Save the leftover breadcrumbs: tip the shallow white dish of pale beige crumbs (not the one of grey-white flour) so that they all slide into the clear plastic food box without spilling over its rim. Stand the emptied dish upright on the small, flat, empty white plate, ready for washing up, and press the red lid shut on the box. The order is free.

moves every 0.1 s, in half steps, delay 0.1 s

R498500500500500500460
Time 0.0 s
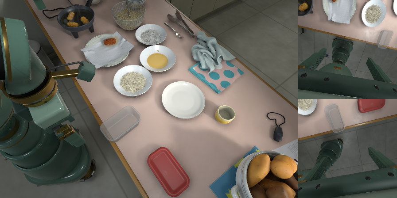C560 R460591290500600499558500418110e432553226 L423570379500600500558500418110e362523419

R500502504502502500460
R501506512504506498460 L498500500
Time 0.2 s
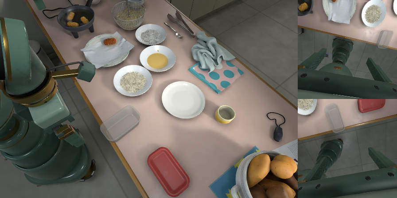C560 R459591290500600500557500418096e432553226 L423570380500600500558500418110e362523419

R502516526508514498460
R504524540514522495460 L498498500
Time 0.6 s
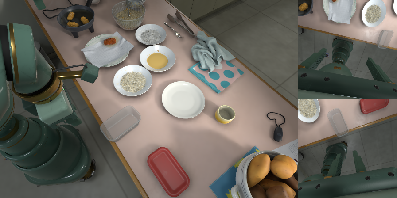C560 R460595296503600506547504412026e432553226 L423570380500600500558500418110e362523419

R505536556520532493500
R507534556522532493500
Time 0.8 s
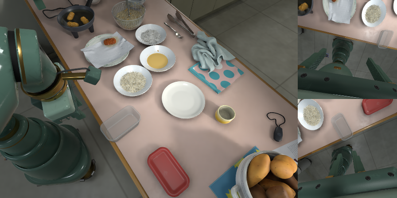C560 R461599302506599512537509408026e434554227 L423570379500600500558500418110e362523419

R508534558522532493500
R510536558520532493500
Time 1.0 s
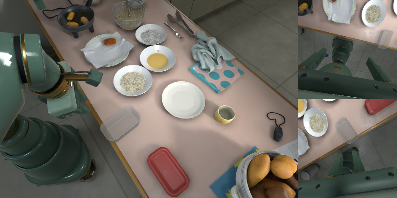C560 R462603308510598518527515405026e435554228 L423570380500600500558500418110e362523419

R512538559520532493500
R512538561522532493500
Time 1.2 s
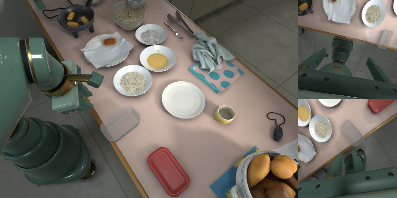C560 R463607314515596522516520403026e436554231 L423570379500600500558500418110e362523419

R514536561522532493500
R514536561522532493500
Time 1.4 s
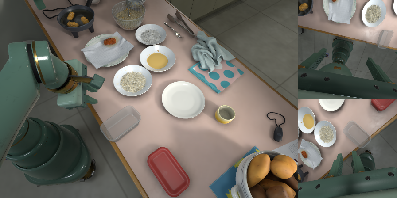C560 R465611320520594527505527404026e439553233 L423570380500600500558500418110e362523419

R514536559522532493500
R514538559520534493500
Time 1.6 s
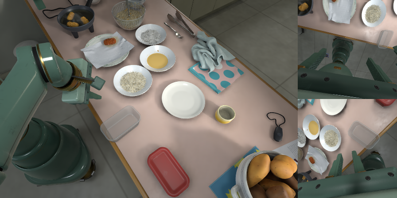C560 R466615326526592531495533406026e442552238 L423570379500600500558500418110e362523419

R509536556520534493500
R501536554521532491500
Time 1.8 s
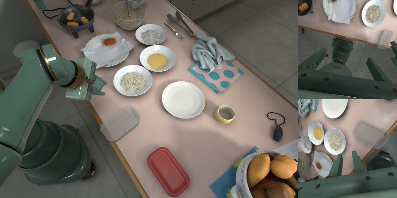C560 R468619332532589533485539409026e445552243 L423570379500600500558500418110e362523419

R493536549521532491500e527526548
R489534543520532493500e525538547 Le500500500
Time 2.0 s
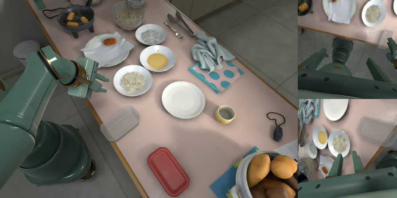C560 R468623338539585535476546415026e448553248 L423570380500600500558500418110e362523419

R486528539518526495500e518560539
R488520531514518495500e509580519
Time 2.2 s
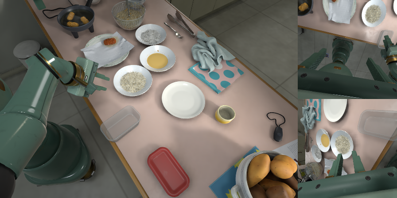C560 R466626342544582536468552421026e450556253 L423570380500600500558500418110e362523419

R489516521510514495500e500594504
R489512521510510495500e490612505
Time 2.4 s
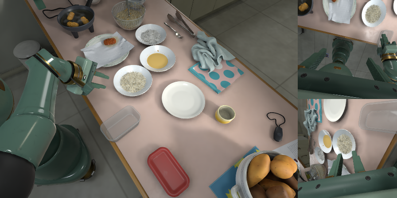C560 R465628345548580537464556425026e452564256 L423570380500600500558500418110e362523419

R493512518508510496500e478630503
R495514516510514495500e460648508
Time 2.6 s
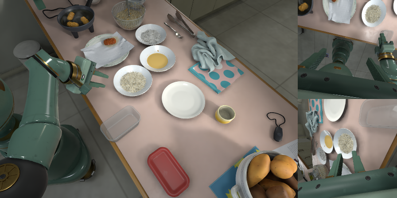C560 R464629348550578537462558428026e451575256 L423570379500600500558500418110e362523419

R497520518512520495500e439660524
R493526520514524495500e426656539
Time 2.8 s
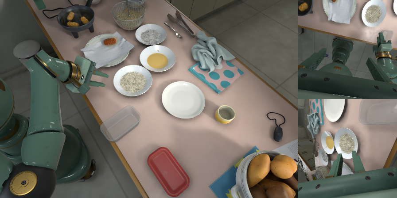C560 R464631349553576537459561432026e448590257 L423570380500600500558500418110e362523419

R494530526516528493500e419640551
R492532535517532491500e412624564
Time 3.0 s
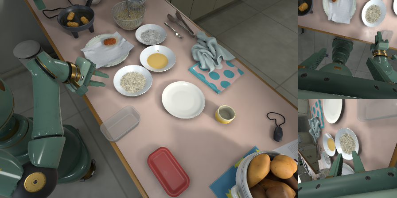C560 R463634351557574536454565439026e440606261 L423570379500600500558500418110e362523419

R492532541517534491500e406604570
R491532543519532491500e406586570
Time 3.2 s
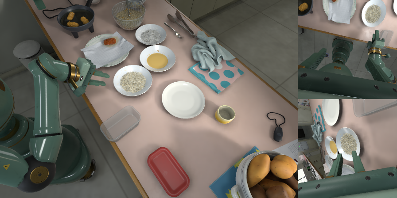C560 R463637355563570533449569449026e431619267 L423570379500600500558500418110e362523419

R491532543519532491500e406570570
R493532543519532491500e404558572
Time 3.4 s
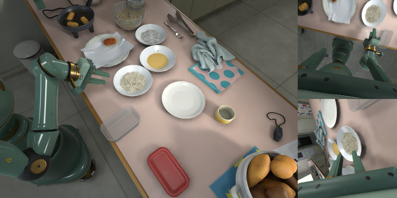C560 R462641359568567530445574460026e422628274 L423570380500600500558500418110e362523419

R493534543518530493500e406544568
R490538539516526493500e412532560
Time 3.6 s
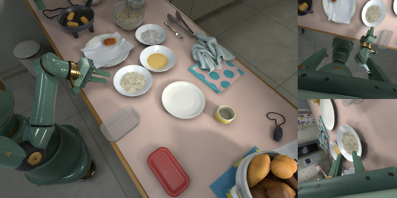C560 R462645363573563526443577472026e412634281 L423570380500600500558500418110e362523419

R492546529512518493500e428520541
R495554518508510494500e449514519
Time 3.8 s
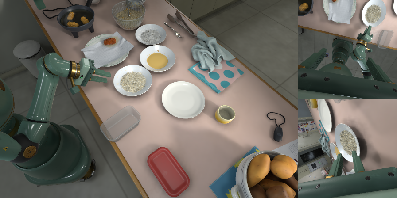C560 R461649366576561522442579481026e403638287 L423570380500600500558500418110e362523419

R497550510e468508506
R497536508e480504501
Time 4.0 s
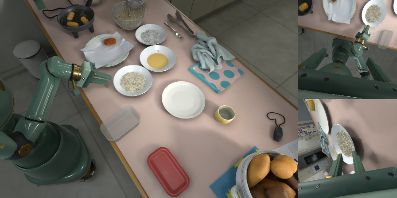C560 R461656367578559520443580484026e397639290 L422570380500600500558500418110e362523419

R498518506e490502501
hold
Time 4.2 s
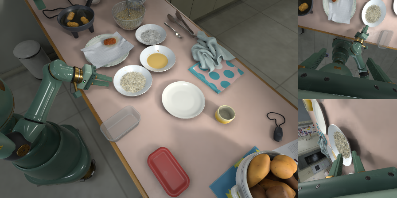C560 R461659368578559521443581484026e395640290 L423570380500600500558500418110e362523419

hold
hold
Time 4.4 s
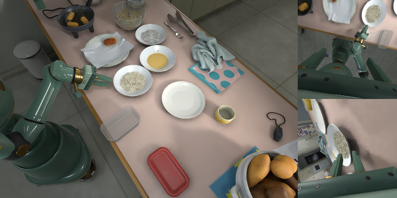C560 R461659368578559521443581484026e394640290 L423570380500600500558500418110e362523419

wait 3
R498498502
hold
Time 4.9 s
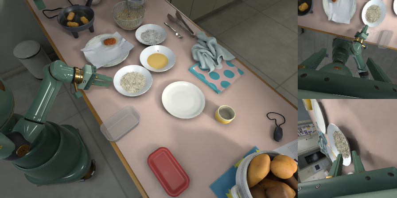C560 R461659368578559521444581484026e394640290 L423570380500600500558500418110e362523419

hold
hold
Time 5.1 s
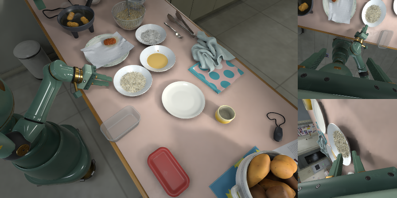C560 R461659368578559521444581484026e394640290 L423570380500600500558500418110e362523419

R510508501e496500504
R520520503e493500510
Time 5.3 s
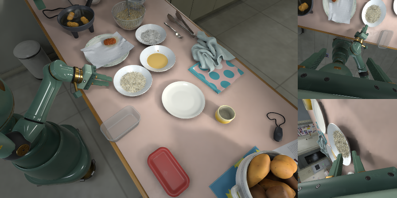C560 R461659369578559521444581484026e394640290 L423570380500600500558500418110e362523419

R528526504e495500514
R530528506e497498518
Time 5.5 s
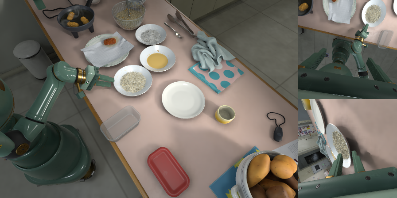C560 R463662369578559521443581484026e393640291 L423570380500600500558500418110e362523419

R531526508e497496520
R526524506e495496520
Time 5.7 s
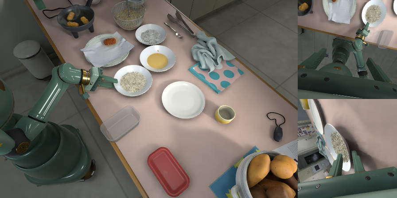C560 R467665370578559521443581484026e393640293 L423570380500600500558500418110e362523419

R518516505e495498516
R510512503e495500510
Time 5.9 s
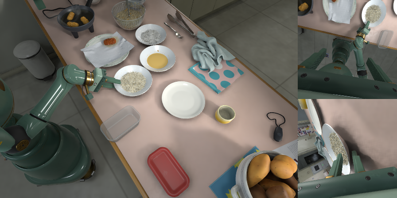C560 R470667370578559521443581484026e393640295 L423570380500600500558500418110e362523419

hold
hold
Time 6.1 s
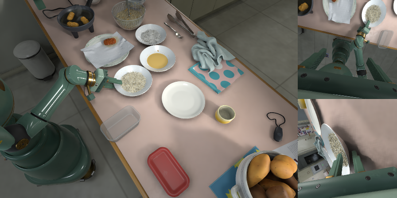C560 R471668371578559521444581484026e392639296 L423570380500600500558500418110e362523419

hold
R500500498500500500474
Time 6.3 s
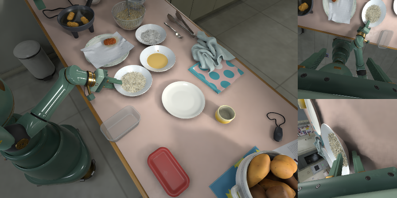C560 R470668371578559521444581484026e392640296 L423570380500600500558500418110e362523419

hold
hold
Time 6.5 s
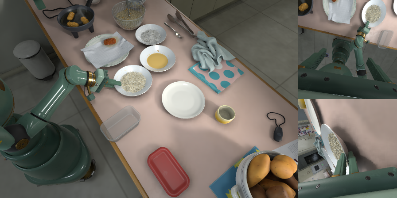C560 R471668371578559521444581484004e392640296 L423570380500600500558500418110e362523419

R498500500
R498498500
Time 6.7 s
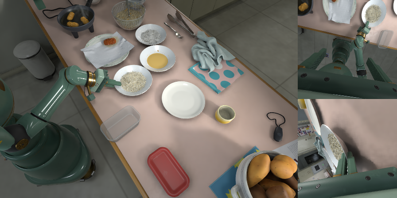C560 R471668371578558521444581485004e392640296 L423570380500600500558500418110e362523419

R498492500e490500507
R498476500e481500513
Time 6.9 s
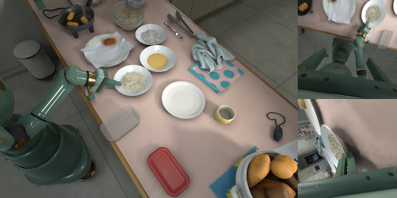C560 R471668371578559521444581485004e392640296 L423570380500600500558500418110e362523419

R498456500e475500520
R500436500e477498521
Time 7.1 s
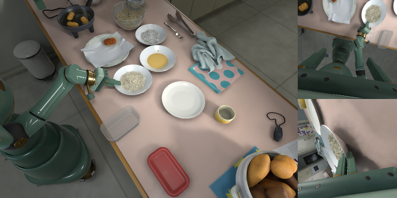C560 R470666371577560521443580484004e390640298 L423570380500600500558500418110e362523419

R500426500e493498516
R500426500e503496514
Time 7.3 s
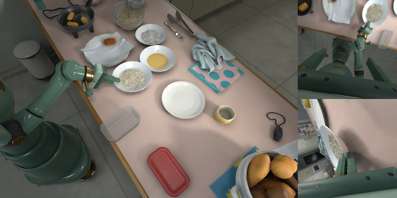C560 R470659371577560521443580484004e388639300 L423570380500600500558500418110e362523419

R498440500e508496507
R500458500e510498501
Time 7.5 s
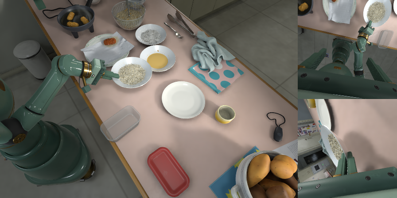C560 R470652371577560521443580484004e388639302 L423570380500600500558500418110e362523419

Re510500497
R500492500502500498500
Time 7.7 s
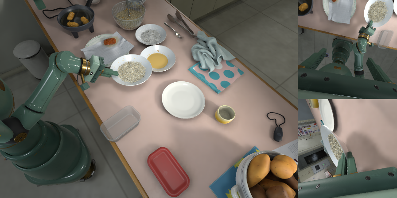C560 R470649371578559521443580484004e389639302 L423570380500600500558500418110e362523419

hold
hold
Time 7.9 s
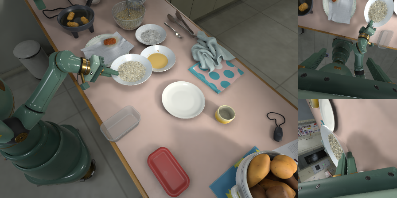C560 R471648371578559521443580484004e390639302 L423570380500600500558500418110e362523419

hold
hold
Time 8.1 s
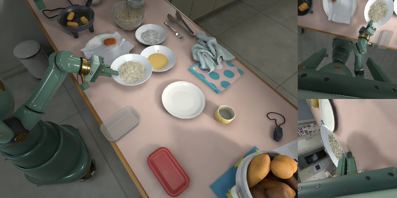C560 R470648371578559521443580484004e390639302 L423570380500600500558500418110e362523419

R501498488500498496500
R504498472
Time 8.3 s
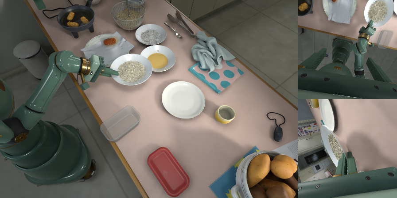C560 R471648371578559521443581484004e389639302 L423570380500600500558500418110e362523419

R507496447500494496500
R512496427498490494500
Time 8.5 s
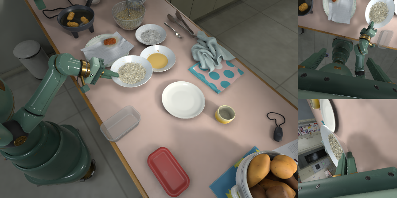C560 R471649367578559522444581483004e389639300 L423570380500600500558500418110e362523419

R515496413496490494500e511510413
R515496411496490494500e512504409
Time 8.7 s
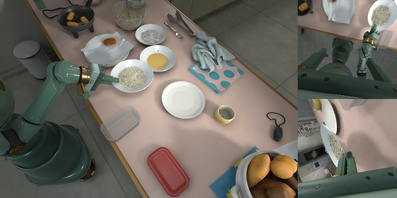C560 R472649359577558525446581480004e389641293 L423570380500600500558500418110e362523419

R515496411496490494500e510498407
R515496413496490494500e510492405
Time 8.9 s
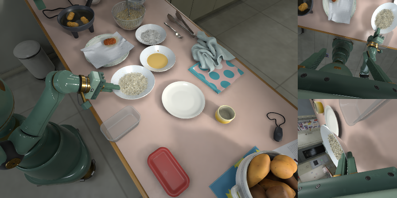C560 R474648350577558527447582476004e391641283 L423570380500600500558500418110e362523419

R515496413496490494500e512486403
R517496411496490494500e510478399
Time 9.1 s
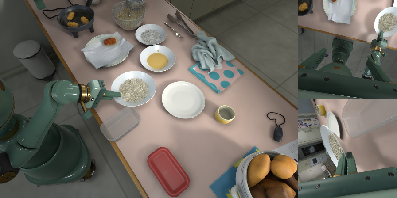C560 R475648341577557529449582473004e392641273 L423570380500600500558500418110e362523419

R516496409496490494500e510468395
R516494407496490494500
